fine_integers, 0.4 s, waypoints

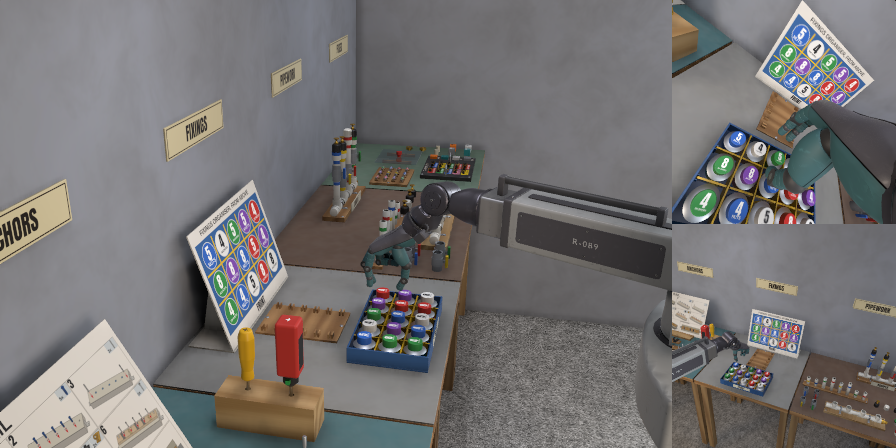R 654 -131 962, 0 0 -100, 100 -1 0, 49, tips 15 15 122, 24 80 123, 6 80 123, -8 31 79, -18 32 70. Base. Camera 228 1189 1639, 35 -86 -36, -93 -38 -1
65442,-13150,96179,22350,22059,-21,4947,1512,1530,12186,2396,7992,12283,637,7961,12277,-838,3122,7852,-1796,3222,7039,0,0,0

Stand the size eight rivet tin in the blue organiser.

done
